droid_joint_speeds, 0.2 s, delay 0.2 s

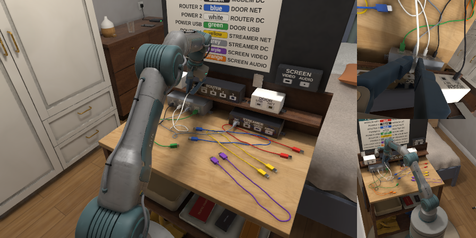R joints -4 44 58 14 71 10, 743 109 135, 10 24 -97, 15 96 25, 10. Torso joints 22. Base. Camera -169 -275 645, 74 37 -56, 41 -91 -5

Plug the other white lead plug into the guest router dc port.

[0.01, 0.07, -0.14, 0.00, 0.06, 0.01, 0.93, 0.000, 0.000, 0.000, 0.00]
